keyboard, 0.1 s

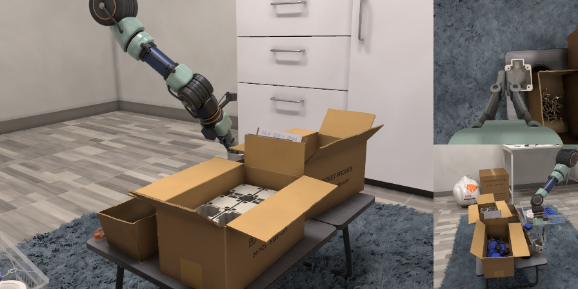R 34 348 1212, 40 79 47, 76 0 -65, 1. Base. Camera 696, -1 27 96, 100 3 0

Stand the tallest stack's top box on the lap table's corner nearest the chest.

> d1 f7 x1
